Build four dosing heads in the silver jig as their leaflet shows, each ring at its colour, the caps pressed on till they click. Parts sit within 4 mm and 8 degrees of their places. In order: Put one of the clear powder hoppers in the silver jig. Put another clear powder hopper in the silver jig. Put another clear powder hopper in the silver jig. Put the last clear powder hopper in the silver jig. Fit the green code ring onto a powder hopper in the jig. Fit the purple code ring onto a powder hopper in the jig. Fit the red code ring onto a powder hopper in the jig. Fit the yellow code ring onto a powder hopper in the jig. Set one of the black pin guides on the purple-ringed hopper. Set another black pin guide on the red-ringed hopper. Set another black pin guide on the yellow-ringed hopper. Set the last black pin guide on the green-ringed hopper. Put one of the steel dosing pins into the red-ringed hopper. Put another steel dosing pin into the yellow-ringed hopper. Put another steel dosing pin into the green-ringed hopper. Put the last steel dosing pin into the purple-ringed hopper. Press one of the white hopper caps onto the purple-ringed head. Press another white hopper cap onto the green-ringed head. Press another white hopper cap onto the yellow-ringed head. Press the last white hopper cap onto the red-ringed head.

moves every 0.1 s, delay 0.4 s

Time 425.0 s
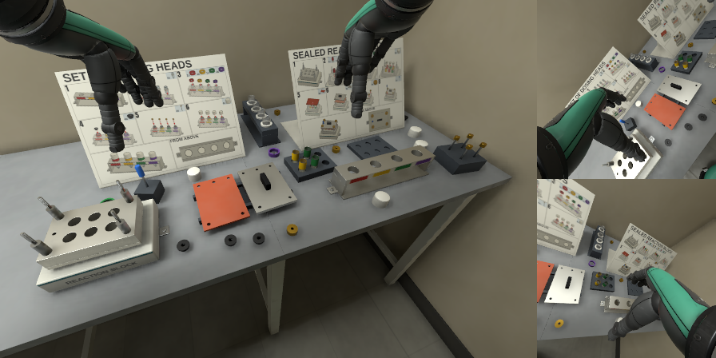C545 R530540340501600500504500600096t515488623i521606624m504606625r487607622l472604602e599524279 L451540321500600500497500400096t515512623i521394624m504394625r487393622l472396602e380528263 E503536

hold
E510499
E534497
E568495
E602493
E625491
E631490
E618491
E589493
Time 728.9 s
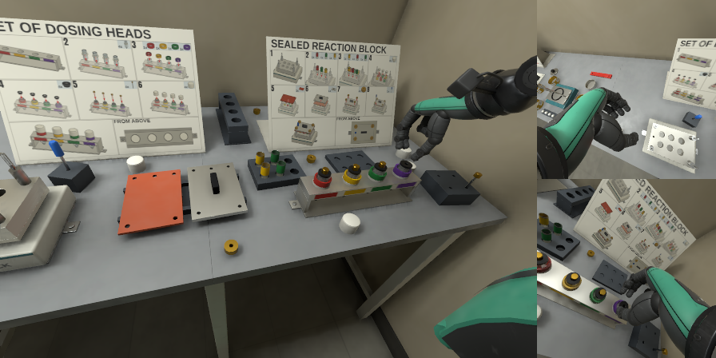C542 R580561349502600502477499597025t515527625i524567626m507567626r490540566l479539560e617504247 L356513300535593512581477446044t515483624i521424625m504424625r488424622l472422610e384510215 E474530

R551508503
R551509502499500500500
R547509502
R539510502
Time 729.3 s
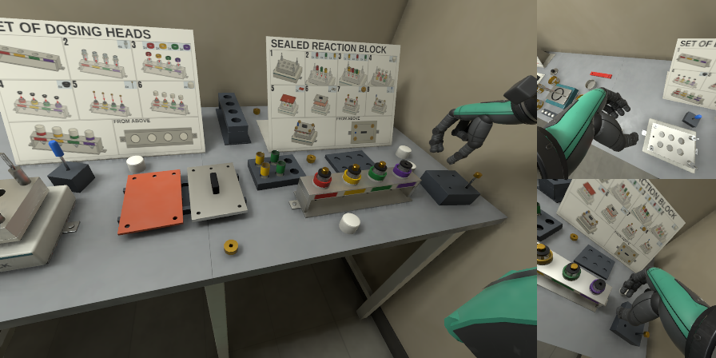C542 R602563351501600501477499597025t515527625i524567626m507567626r490540566l479539560e619509244 L356513300535593512581477446044t515483624i521424625m504424625r488424622l472422610e384510215 E474530

R529510502500501500500
R518509501
R510506500
R503503500
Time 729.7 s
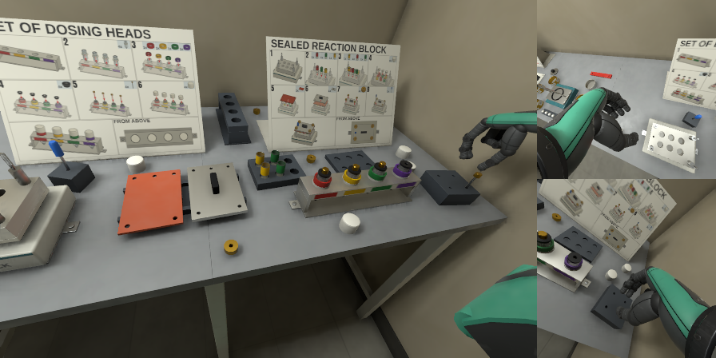C542 R622566352500600500477500597025t515527625i524567626m507567626r490540566l479539560e621514246 L356513300535593512581477446044t515483624i521424625m504424625r488424622l472422610e384510215 E474530

hold
hold
hold
R500501499
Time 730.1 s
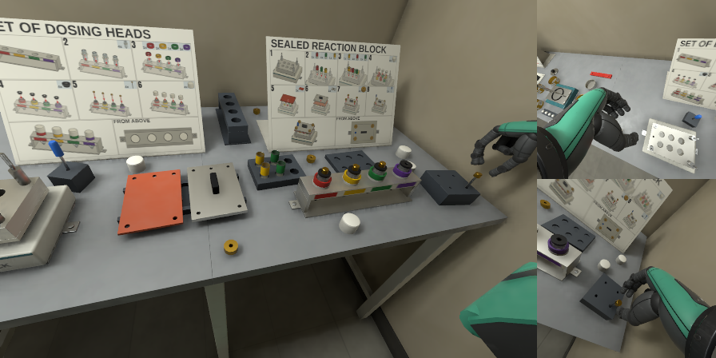C542 R631570352500600500478500597025t515527625i524567626m507567626r490540566l479539560e622517248 L356513300535593512581477446044t515483624i521424625m504424625r488424622l472422610e384510215 E474530

R500504499
R500508499
R500510500
R500511500
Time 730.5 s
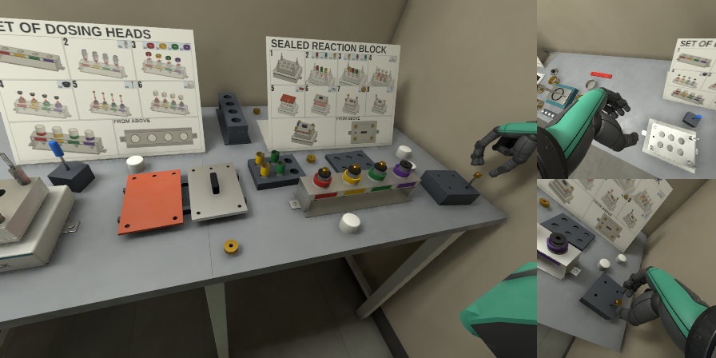C542 R631570353500600500478500597025t515527625i524567626m507567626r490540566l479539560e622517248 L356513300535593512581477446044t515483624i521424625m504424625r488424622l472422610e384510215 E474530

R500510500
R500506499
hold
R500500500
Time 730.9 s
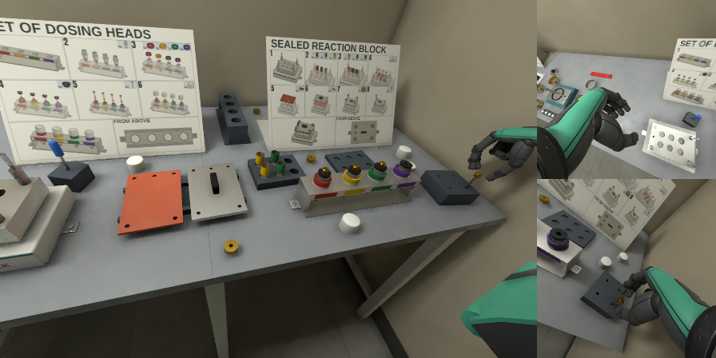C542 R631573352500600500478500597025t515527625i524567626m507567626r490540566l479539560e622518248 L356513300535593512581477446044t515483624i521424625m504424625r488424622l472422610e384510215 E474530

Rt500505500i500497500m500497500
Rt500507500i500494500m500494500
hold
Rt500506500i500494500m500494500
Rt500506500i500494500m500494500
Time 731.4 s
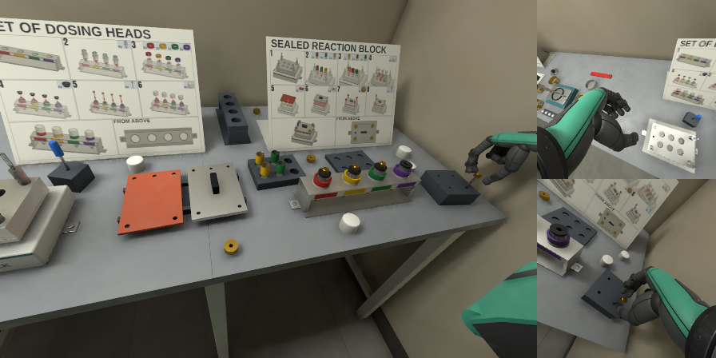C542 R631576352500600500478500597025t515527625i524567626m507567626r490540566l479539560e622518248 L356513300535593512581477446044t515483624i521424625m504424625r488424622l472422610e384510215 E474530

Rt500506500i500494500m500494500
Rt500501499i500494499m500499499
Rt500507498i499498499m499497499
Rt501512496i499497498m499496497r500500497l501501498
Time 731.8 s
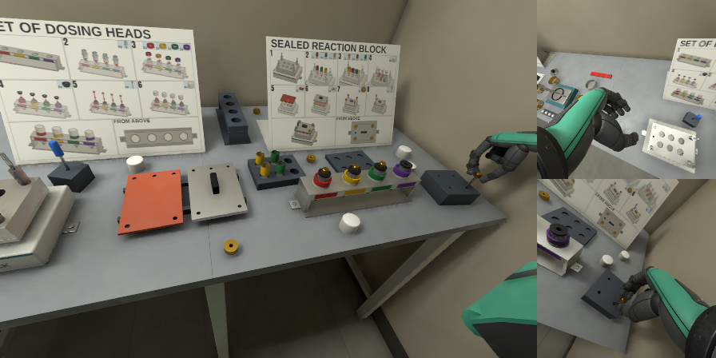C542 R631576352500600500478500597012t515534625i524560626m507561626r490540566l479539560e622518248 L356513300535593512581477446044t515483624i521424625m504424625r488424622l472422610e384510215 E474530

Rt501510497i499498499m500497498
Rr500500497l501500497
Rt501507498i499496499r500500497l500500498
Rt501506498m500496499r500500497l500500498
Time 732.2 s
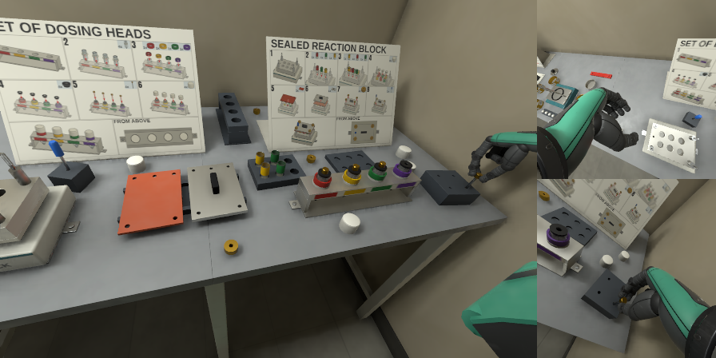C542 R631576352500600500478500597007t515535625i524556626m507558626r490540566l479539560e622518248 L356513300535593512581477446044t515483624i521424625m504424625r488424622l472422610e384510215 E474530

hold
Rr500501498l500501498
hold
R500497500
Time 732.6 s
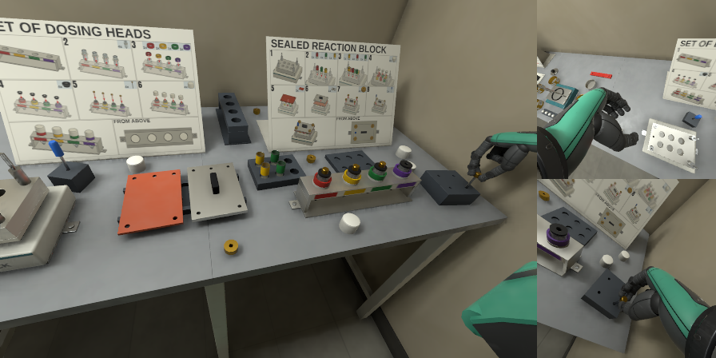C542 R631576352500600500478500597006t515537625i524558626m507558625r490540562l479539556e622518248 L356513300535593512581477446044t515483624i521424625m504424625r488424622l472422610e384510215 E474530

R500493500
R500488499
R500483499r499501499l500500499
R500478499
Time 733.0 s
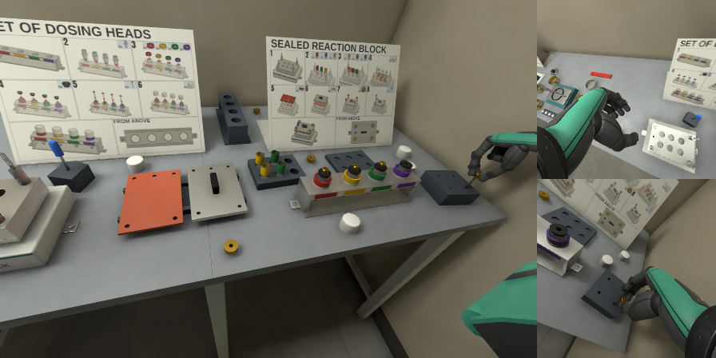C542 R631576352500600500478500597006t515536625i524557626m507558626r490541560l479540554e622518248 L356513300535593512581477446044t515483624i521424625m504424625r488424622l472422610e384510215 E474530

R500474500
R494474500
R483475501
R470476502
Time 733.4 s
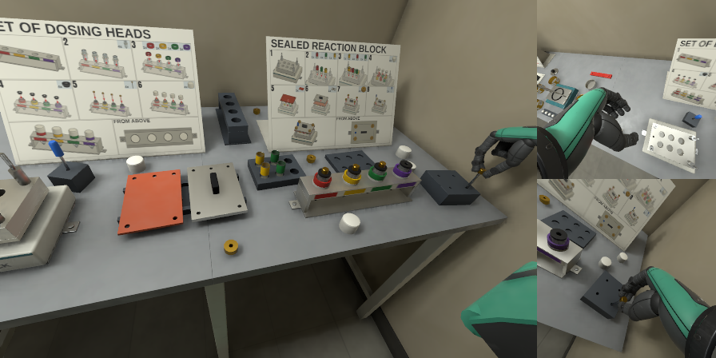C542 R631572352500600500478500597006t515536625i524557626m507558626r490541559l479541554e622518248 L356513300534593512581477446044t515483624i521424625m504424625r488424622l472422610e384510215 E474530

R459477503
R453478503
R451479503t501508498i498495498e495486502
R451481503t501509497r500501499e495486504
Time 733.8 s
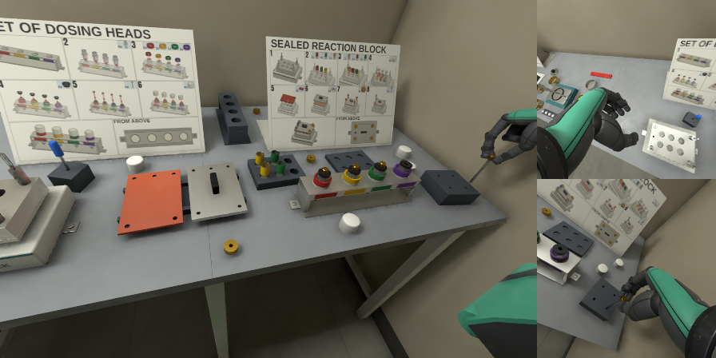C542 R628562352500600500478500597006t515536625i524557626m507558626r490542558l478541553e621515247 L356513300534593512581477446044t515483624i521424625m504424625r488424622l472422610e384510215 E474530

R451482503500499501500t501510497i499494498m499496498l500501499
R455484502r500501498l500501498
R461487502i499494498
R470493502
